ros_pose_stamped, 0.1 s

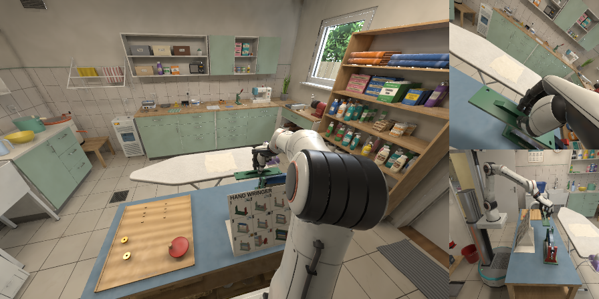R 639 -193 268, -1 1 -100, 100 -6 -1, 8, tips 20 52 176, 34 81 179, 8 82 178, -15 61 79, -31 59 72. Base. Camera 30 137 816, 83 -18 -53, -21 -98 0
pose: {position: {x: 0.6393, y: -0.1926, z: 0.2682}, orientation: {x: -0.727, y: -0.687, z: -0.003, w: 0.007}}
gripper: {position: 0.0084}
thumb: {thumb_x: 0.0204, thumb_y: 0.0516, thumb_z: 0.1764}
index: {index_x: 0.0337, index_y: 0.0806, index_z: 0.1788}
middle: {middle_x: 0.0084, middle_y: 0.0820, middle_z: 0.1779}
ring: {ring_x: -0.0146, ring_y: 0.0610, ring_z: 0.0792}
little: {little_x: -0.0312, little_y: 0.0592, little_z: 0.0723}
base: {forward: 0.0000, left: 0.0000, turn_left: 0.000}

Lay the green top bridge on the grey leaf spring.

pose: {position: {x: 0.6518, y: -0.2543, z: 0.2706}, orientation: {x: -0.731, y: -0.682, z: -0.002, w: 0.001}}
gripper: {position: 0.0000}
thumb: {thumb_x: 0.0232, thumb_y: 0.0725, thumb_z: 0.1690}
index: {index_x: 0.0311, index_y: 0.0678, index_z: 0.1738}
middle: {middle_x: 0.0082, middle_y: 0.0729, middle_z: 0.1730}
ring: {ring_x: -0.0150, ring_y: 0.0616, ring_z: 0.0788}
little: {little_x: -0.0305, little_y: 0.0591, little_z: 0.0724}
base: {forward: 0.0000, left: 0.0001, turn_left: 0.000}
